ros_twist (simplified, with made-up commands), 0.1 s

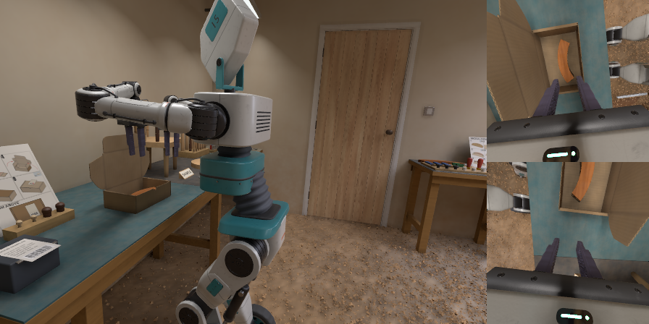R 463 -189 198, -1 1 -100, 100 2 -1, 40. L 468 43 235, 1 -10 -100, -100 -5 0, 40. Base. Camera -330 892 434, 34 -92 -20, -93 -36 5

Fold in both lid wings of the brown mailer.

right_twist: {linear: {x: 0.193, y: 0.070, z: 0.105}, angular: {x: 0.00, y: 0.00, z: 0.00}}
right_gripper: {position: 0.040}
left_twist: {linear: {x: 0.112, y: 0.231, z: 0.066}, angular: {x: 0.21, y: 0.06, z: 0.00}}
left_gripper: {position: 0.040}
cmd_vel: {linear: {x: 0.000, y: 0.000}, angular: {z: 0.00}}
